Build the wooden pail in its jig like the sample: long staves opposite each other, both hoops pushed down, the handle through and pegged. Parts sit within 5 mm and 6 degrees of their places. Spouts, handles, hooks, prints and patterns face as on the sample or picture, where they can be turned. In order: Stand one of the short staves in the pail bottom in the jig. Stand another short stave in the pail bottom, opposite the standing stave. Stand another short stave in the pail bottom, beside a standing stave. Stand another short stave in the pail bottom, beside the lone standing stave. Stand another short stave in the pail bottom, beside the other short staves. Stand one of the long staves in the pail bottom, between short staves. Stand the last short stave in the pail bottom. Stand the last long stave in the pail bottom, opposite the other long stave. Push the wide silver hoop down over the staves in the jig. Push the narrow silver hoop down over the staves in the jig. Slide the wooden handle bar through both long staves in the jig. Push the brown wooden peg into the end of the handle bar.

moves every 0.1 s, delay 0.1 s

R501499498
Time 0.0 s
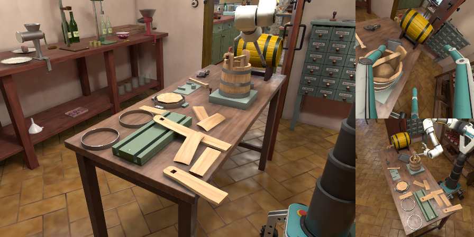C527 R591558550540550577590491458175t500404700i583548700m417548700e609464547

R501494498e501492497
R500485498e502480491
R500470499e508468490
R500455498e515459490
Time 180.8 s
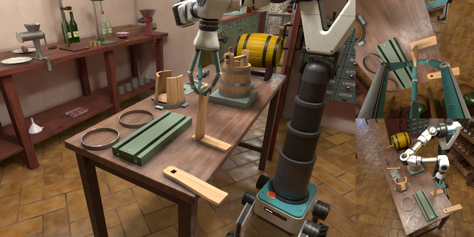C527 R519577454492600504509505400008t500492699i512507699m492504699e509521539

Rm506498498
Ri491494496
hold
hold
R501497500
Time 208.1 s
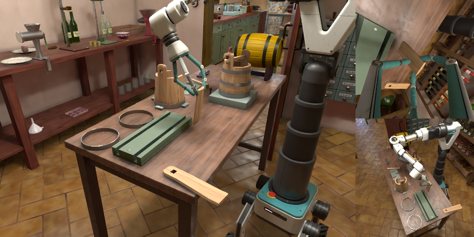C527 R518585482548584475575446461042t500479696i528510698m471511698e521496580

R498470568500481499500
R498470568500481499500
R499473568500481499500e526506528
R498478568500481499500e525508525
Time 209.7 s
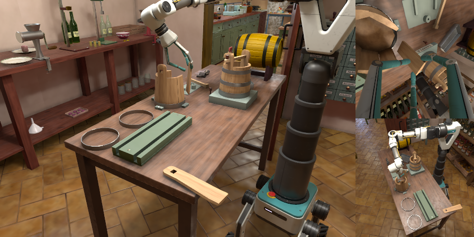C527 R511584555556582511580443518042t500479696i528510698m471511698e542500602

R492504499
R496501498
hold
R501499499
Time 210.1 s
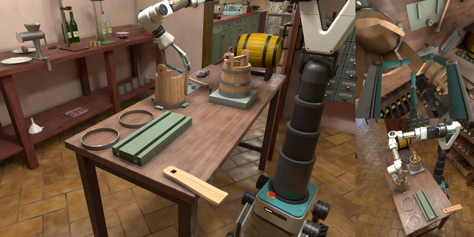C527 R508586555556582512580443519042t500479696i528510698m471511698e539500600

hold
hold
hold
hold
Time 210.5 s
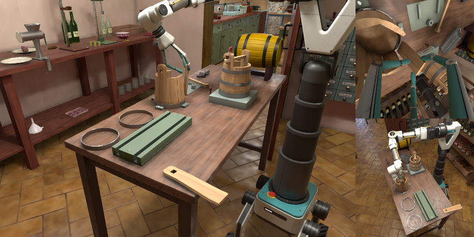C527 R508586555556582512580443519042t500479696i528510698m471511698e539500600

hold
hold
hold
hold
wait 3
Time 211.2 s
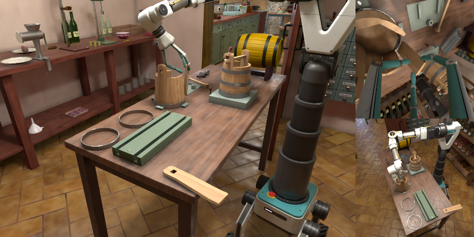C527 R508586555556582512580443519042t500479696i528510698m471511698e539500600

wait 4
R501500500
R500502500500499500500
R498505500
R497507500
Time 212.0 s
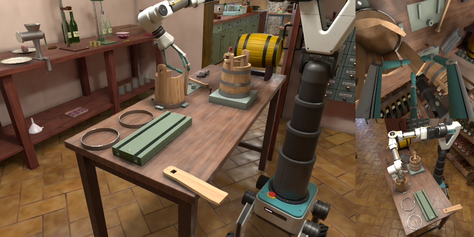C527 R508587555556582512580443520042t500479696i528510698m471511698e539500599

R495506500500499500500
R494504499
R493502498
R493500497
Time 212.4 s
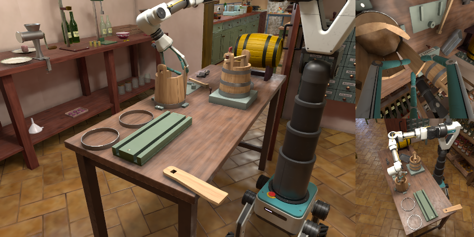C527 R505589555556582512579443521042t500479696i528510698m471511698e536499597

R492500497
R493499497
R494499498
R495498499
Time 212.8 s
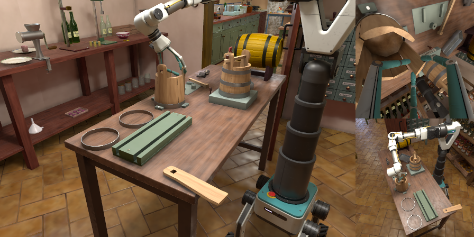C527 R503590554556582512579443521042t500479696i528510698m471511698e534499595

hold
hold
hold
hold
hold
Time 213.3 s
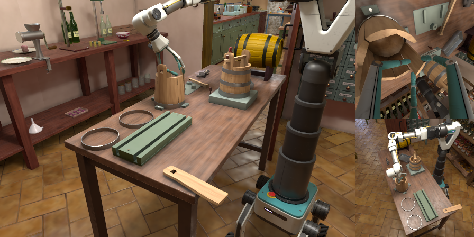C527 R501589554556582512579443521041t500479696i528510698m471511698e533499595

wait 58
R502500500500500501500
R502501500
R502503500500500502500
R502505499
R502508499499500502500
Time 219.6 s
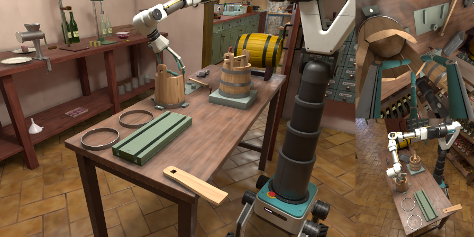C527 R501591554555583512580444521041t500479696i528510698m471511698e534499595

R502510499499500502500
R502510499m515497497
R502509500
Rt500495501i490500498m510500498
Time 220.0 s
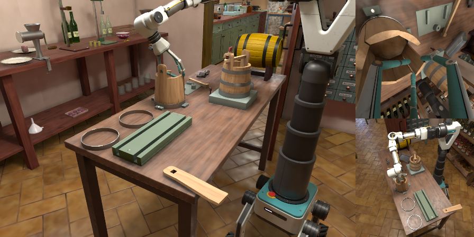C527 R502594554554584512581445521041t500479696i528510698m471511698e534499595

Rt500487502i500506500m501505500
R502500500t500482503i506510501m494509501
Ri507509501m494508501
Ri507507501m494506501
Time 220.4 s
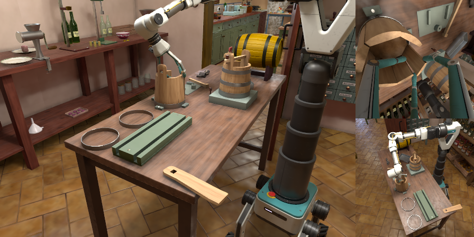C527 R501595554553584512581445521061t500463699i531518699m468518699e533499595

Ri503502500m498502500
hold
R502497500i499499500m501499500
R502491500
R503483500
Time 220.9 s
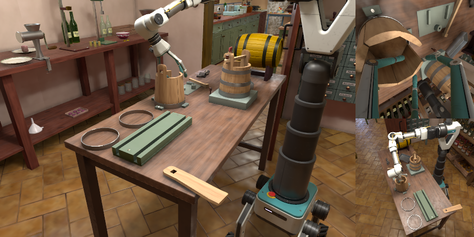C527 R502595554553584512581445521069t500460700i536521699m465521699e533499595

R505472497500502501500
R508463491501504502500t500497500i502501500m498501500
R512459479501510505500e513505511
R516458466501515507500m498501500
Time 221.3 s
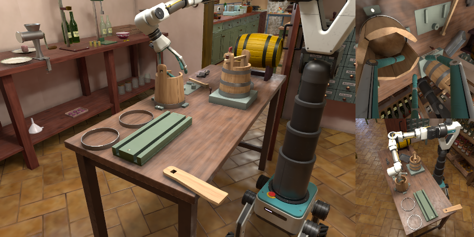C527 R502589553553584511582446520069t500459700i535521699m465520700e536499597

R520459455501520509500
R522460448502523510500
R523461444502525510500
R523462442502525510500
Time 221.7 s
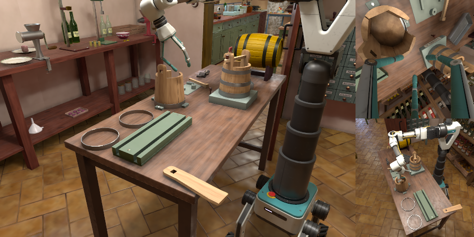C527 R507575539545589502589455501073t500457700i537522699m463521700e541500601

R521466442502526509500
R519472442502526509500e494501495
R514481442502526507500
R509491442502526505500
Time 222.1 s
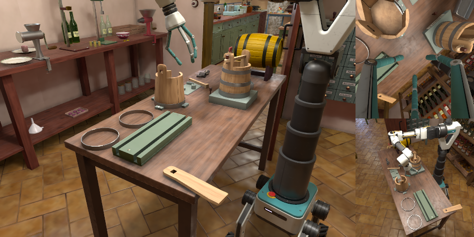C527 R513566521535594494590465476073t500457700i537522699m463521700e539500600

R503504442502526503500
R498515442503526501500
R492528442503526499500
R488536442503527497500
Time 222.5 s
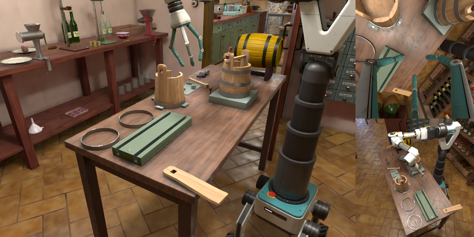C527 R513566505529595489583469454073t500457700i537522699m463521700e533498595

R486543443503526496500
R486545443503526494500
R488544444502525492500
R491541444502524490500e469499450
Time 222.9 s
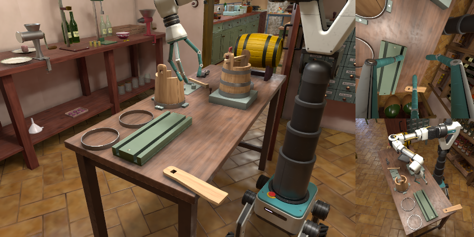C527 R509578487530594485566468432073t500457700i537522699m463521700e522495582

R495538444501522488500e472500449
R499535444500521486500e475502448
R502533445499520484500e478506448
R505531445498519482500
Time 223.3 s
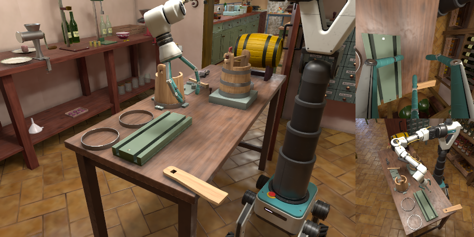C527 R507591469537590479543463418073t500457700i537522699m463521700e513495565

R508529445497518481500
R510528445497518480500
R510528445497518479500
R511528445497518479500
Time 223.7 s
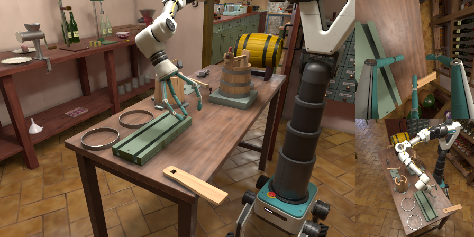C527 R510600452549581469518455412073t500457700i537522699m463521700e508499549

R511528445496518479500
R512528447496517479500
R510524454497515482500
R509519463498512486500
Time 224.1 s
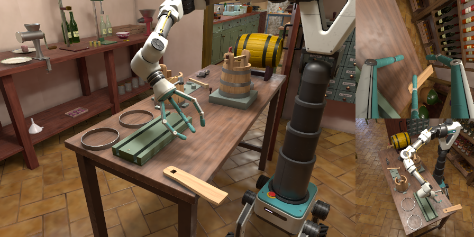C527 R514609432560566455488452413073t500457700i537522699m463521700e506512531

R506511476498508491500
hold
hold
R502499499
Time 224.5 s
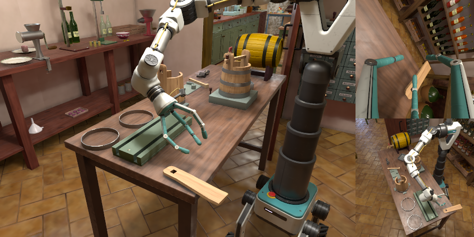C527 R515613424563559449476452416073t500457700i537522699m463521700e507517527

hold
hold
B504501499
B516503496
B532506492
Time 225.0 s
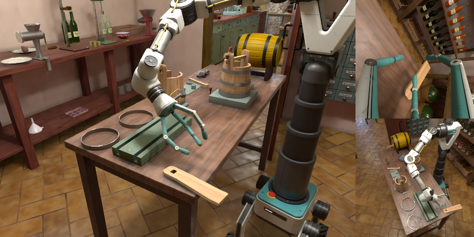C527 R515612423563558448475452416073t500457700i537522699m463521700e507517527

R500500498501500500500 B545508488
B551510486
B550509487
B541507490
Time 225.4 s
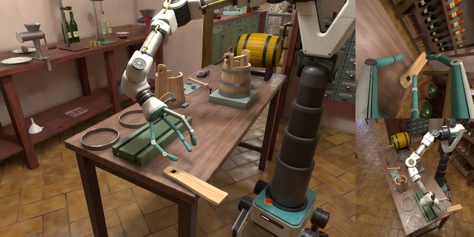C527 R504613413561558447473452416073t500457700i537522699m463521700e500517516

B525504494
hold
hold
hold
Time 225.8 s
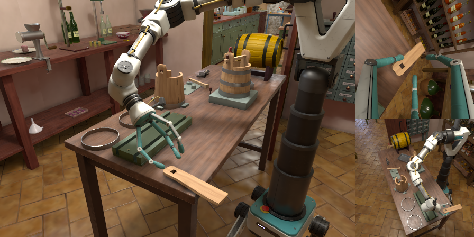C527 R497613405560559446471453417073t500457700i537522699m463521700e494517510

hold
hold
hold
hold
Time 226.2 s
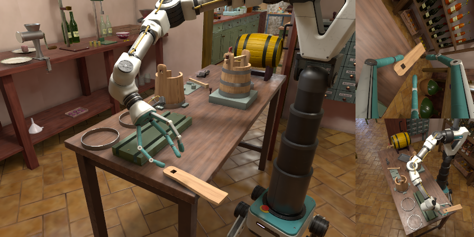C527 R497613406560558446471452417073t500457700i537522699m463521700e494517510

hold
hold
R501505500
R500512500e504517496
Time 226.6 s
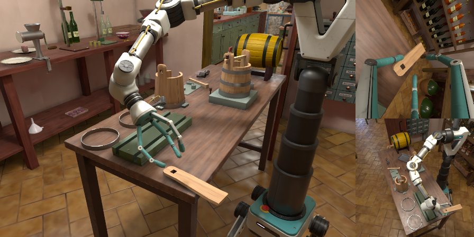C527 R497613406560559446471452417073t500457700i537522699m463521700e494517510

R500521500e506524492
R500527500501501499500e508529490
R499525501e508526491
R501520501e507522493
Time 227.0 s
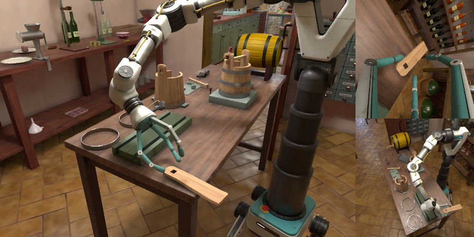C527 R496619406560558446471453417073t500457700i537522699m463521700e496524507

R500513501
R500507501t500503500i498498500m502499500
R500504501t500509500i493496500m507496500
R500503501t500512500i490494500m510494500
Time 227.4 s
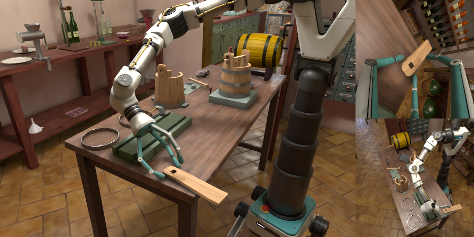C527 R496623406560558446470453417071t500459699i536521699m464521700e497527507

R500502500t500512500i490494500m511494500
R500501501501501500500t500499500i490494500m500499500
R501501501501501499500t500503499i496498499m506494498
R500502501502502498500t500509497i493496497m513489496
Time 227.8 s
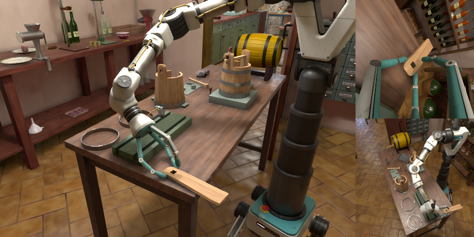C527 R496624407560558446470454417050t500469700i524514700m471519700e497528506

R500502501502502498500t500514496i489494495m518486494
R500501501502502498500t500513497m516485495
Ri495497499m513483496
Rm511481496
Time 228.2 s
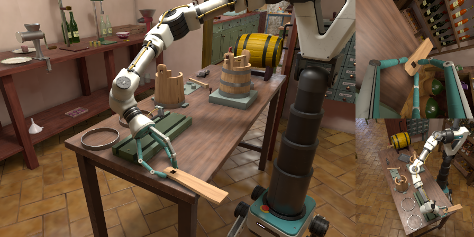C527 R495625407560558445467456416038t500471698i512507695m475521699e497529505

hold
hold
R500496503502500502500
R498492506504501504500m510480496
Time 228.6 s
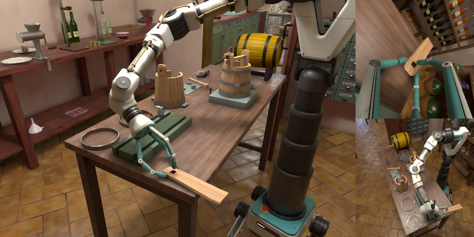C527 R495625407561558445466457416037t500471698i511507695m475521699e497529505

R493486510506501507500
R489479513508501509500
R486474516509501511500
R485471518510501512500
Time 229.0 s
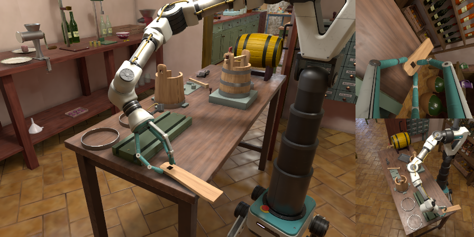C527 R492622410556565449468460414038t500470699i511507695m473518699e496524509

R485469519511501512500e493463519
R486466519512501513500
R489464517513501514500
R494462515514501515500
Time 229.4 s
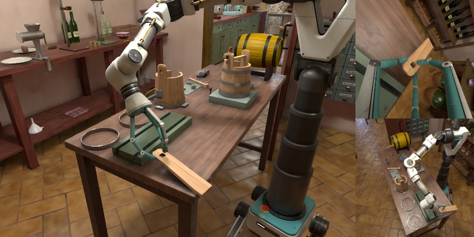C527 R486612417544579458473467410038t500470699i511507695m473518699e493509518

R502461509515501517500
R511460504517501518500
R520461497518501519500
R526462493518501520500
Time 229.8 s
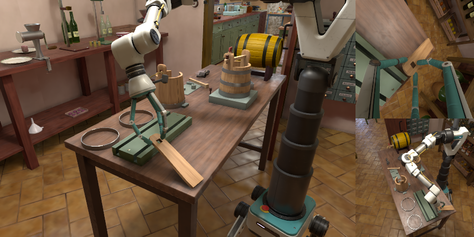C527 R486602420529592472477478405038t500470699i511507695m473518699e493499521

R530465489518501520500
R533467487518501520500
R536471485519501520500m512481495e497473452
R538473484519501521500
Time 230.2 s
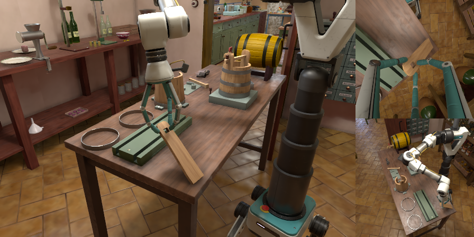C527 R494592418508599490480492402038t500470699i511507695m472518699e492492512

R540477484519501521500
R541479483518501521500
R542483483518501520500
R541486483517500519500
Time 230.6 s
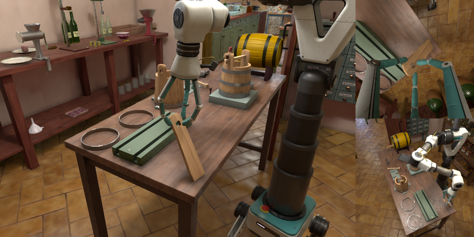C527 R503587415489599508479505402039t500470699i511507695m471517699e492485497

R538490484516500517500
R534493486514500516500
R530495489512500514500
R527495491510500512500
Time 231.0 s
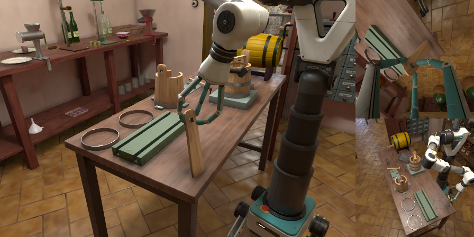C527 R514583411469592525476518405039t500470699i511507695m472517699e500481468

R522494492508500510500
R518493493506500508500
R515493495505500506500
R512492496504500505500
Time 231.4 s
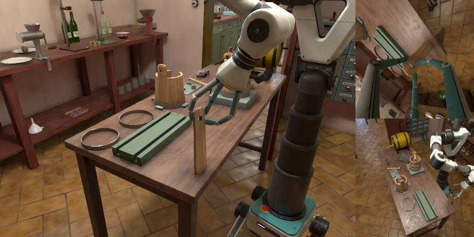C527 R519582409461586532475523406039t500470699i511507695m472517699e505480457

R509493497503500504500
R507495498
hold
hold
